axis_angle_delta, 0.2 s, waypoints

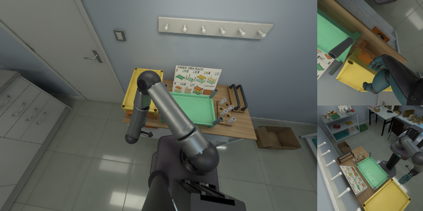R 327 317 214, 100 -2 -1, -1 0 -100, 48, tips 15 16 124, 21 78 126, 4 79 125, -12 79 122, -28 81 109. Base. Camera 6 166 958, 48 6 -87, 14 -99 0

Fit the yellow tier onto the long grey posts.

position: -0.2 0.3 -4.6; rotation: -0.48 0.23 0.85 1.5; gripper: 4.7; thumb: 0.0 0.1 0.0; index: 0.0 0.0 0.0; middle: 0.0 0.0 0.0; ring: 0.0 0.0 0.0; little: 0.0 0.0 0.0
base: -0.1 0.0 0.0
